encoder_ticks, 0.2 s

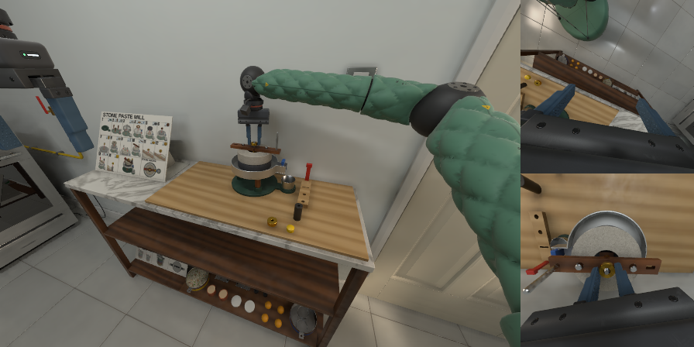R joints 108 19 -92 86 -74 94 -112, 797 73 206, 0 0 -100, 0 100 0, 27. L joints 156 74 -108 135 136 -110 66, 376 347 354, 0 0 -100, 0 100 0, 110. Torso joints 443. Camera 150 10 446, 86 5 -51, 6 -100 0
3274,2259,1000,3032,1208,3119,773,27,3823,2892,825,3579,3593,802,2797,110,443

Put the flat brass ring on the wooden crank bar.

3270,2260,999,3036,1206,3116,776,0,3823,2892,825,3579,3593,802,2797,110,443
